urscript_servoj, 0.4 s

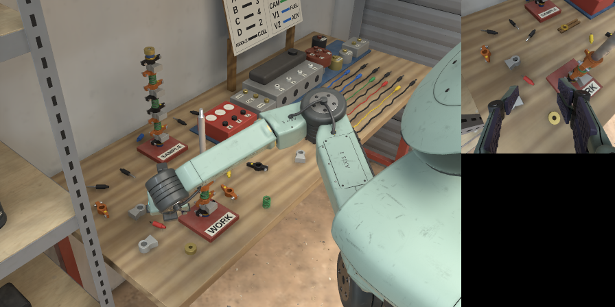R joints 37 107 -98 119 -115 89 111, 754 87 850, 55 -29 -78, -44 -90 3, 64. Torso joints 613. Base. Camera -6 503 1674, 62 -50 -61, -63 -78 0
servoj([0.6436, 1.8664, -1.7159, 2.0847, -2.0117, 1.5454, 1.9330])
rq_move(119)
set_torso([0.613])
set_base([0.000, 0.000, 0.0000])

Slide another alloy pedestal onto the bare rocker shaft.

servoj([0.6654, 1.7807, -1.8112, 2.1082, -2.2545, 1.2279, 1.6524])
